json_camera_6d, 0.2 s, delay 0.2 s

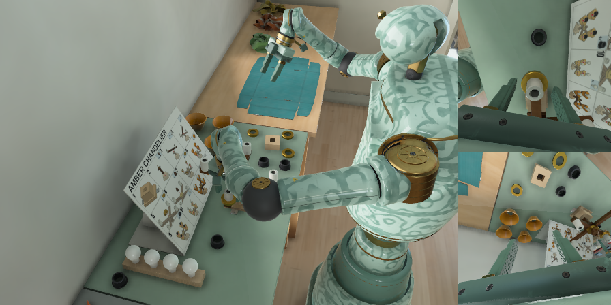R 148 -293 1460, -37 81 45, 43 58 -69, 64. L -2 126 1218, 2 76 65, -84 -33 42, 62. Base. Camera 1047, -3 -76 -66
{"right": {"position": [0.148, -0.293, 1.460], "rotation": [0.822, 0.065, 0.566, 0.431, 0.579, -0.692], "gripper": 0.064}, "left": {"position": [-0.002, 0.126, 1.218], "rotation": [-0.535, 0.563, -0.630, -0.845, -0.335, 0.417], "gripper": 0.062}, "base": [0.000, 0.000, 0.000]}

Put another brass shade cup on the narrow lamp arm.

{"right": {"position": [0.180, -0.197, 1.493], "rotation": [0.954, -0.073, 0.291, 0.272, 0.617, -0.739], "gripper": 0.064}, "left": {"position": [-0.008, 0.102, 1.153], "rotation": [-0.393, 0.661, -0.639, -0.918, -0.241, 0.315], "gripper": 0.062}, "base": [0.000, 0.000, 0.000]}
